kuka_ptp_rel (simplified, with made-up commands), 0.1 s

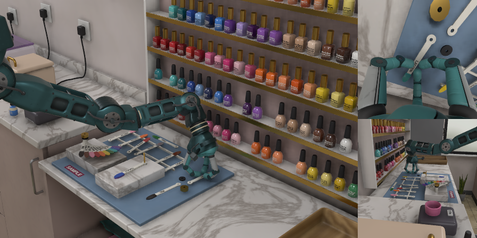R joints 29 55 40 -39 -83 -105, 553 -345 816, 0 0 -100, 24 97 0, 12, tips 0 -17 137, 11 6 137, -12 7 136. Torso joints 597. Base. Camera -672 -1148 1709, 73 53 -43, 59 -81 -1

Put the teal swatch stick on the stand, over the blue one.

PTP_REL {A1 0.00, A2 0.07, A3 -0.26, A4 -0.01, A5 0.14, A6 0.10}
GRIP(11.0)
SET_torso({t1 9.9})
